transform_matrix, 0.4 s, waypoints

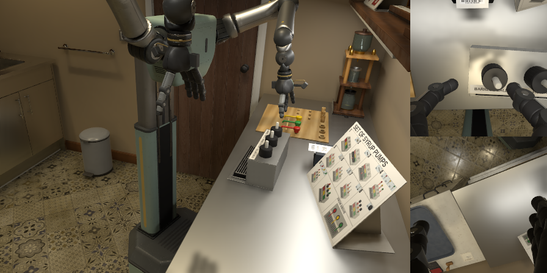R 449 -500 1320, 0 0 -100, 0 100 0, 126, tips 0 -75 145, 23 74 147, 0 74 147, -23 74 147. L 489 174 1093, 12 2 -99, 21 -98 1, 63, tips 0 46 145, 23 -102 129, 0 -34 147, -23 -102 129. Base. Camera 974 -1141 1626, -51 74 -44, 82 58 3
right matrix: -1.000 0.000 -0.002 0.449 0.000 1.000 0.003 -0.500 0.002 0.003 -1.000 1.320; gripper: 0.126; thumb: 0.000 -0.075 0.145; index: 0.023 0.074 0.147; middle: 0.000 0.074 0.147; ring: -0.023 0.074 0.147
left matrix: 0.971 0.208 0.121 0.489 0.207 -0.978 0.018 0.174 0.122 0.008 -0.992 1.093; gripper: 0.063; thumb: 0.000 0.046 0.145; index: 0.023 -0.102 0.129; middle: 0.000 -0.034 0.147; ring: -0.023 -0.102 0.129
base: 0.000 0.000 0.000

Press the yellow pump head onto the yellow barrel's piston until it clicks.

right matrix: -1.000 0.001 -0.001 0.449 0.001 1.000 0.001 -0.500 0.001 0.001 -1.000 1.320
left matrix: 0.947 0.277 0.165 0.474 0.274 -0.961 0.041 0.275 0.169 0.007 -0.986 1.073; gripper: 0.047; thumb: 0.000 0.038 0.145; index: 0.023 -0.101 0.130; middle: 0.000 -0.026 0.146; ring: -0.023 -0.102 0.130
base: 0.000 0.000 0.001
